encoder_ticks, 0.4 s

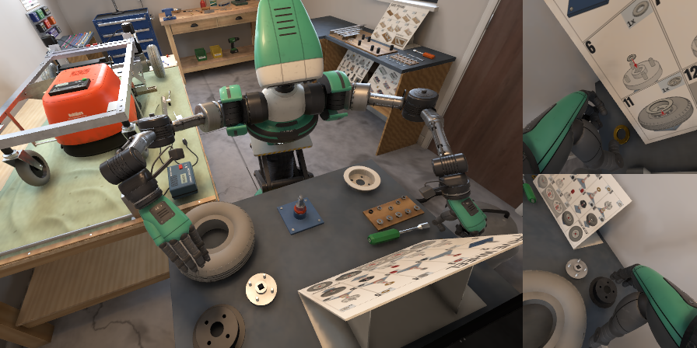R joints 125 59 -90 67 110 -77 -27, 629 -360 198, 0 0 -100, 79 61 0, 96, tips 15 -12 123, 21 106 124, 4 106 125, -13 107 122, -28 104 102. L joints 109 57 -94 85 64 -66 54, 673 341 41, 1 -1 -100, -94 -34 0, 29, tips 16 -17 107, 16 -77 108, 6 -44 74, -10 -40 66, -22 -39 60. Torso joints 151. Base. Camera 959 -212 690, -72 8 -69, 17 98 -7
3465,2716,1026,2813,3303,1171,1739,96,15,-12,123,21,106,124,4,106,125,-13,107,122,-28,104,102,3290,2695,981,3014,2773,1297,2661,29,16,-17,107,16,-77,108,6,-44,74,-10,-40,66,-22,-39,60,151,0,0,2048

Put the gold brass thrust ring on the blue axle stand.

3466,2717,1026,2813,3303,1171,1739,96,15,-12,123,21,106,124,4,106,125,-13,107,122,-28,104,102,3245,2709,973,3033,2737,1338,2693,29,16,-16,106,16,-77,108,6,-44,74,-10,-41,67,-21,-39,60,151,0,0,2048
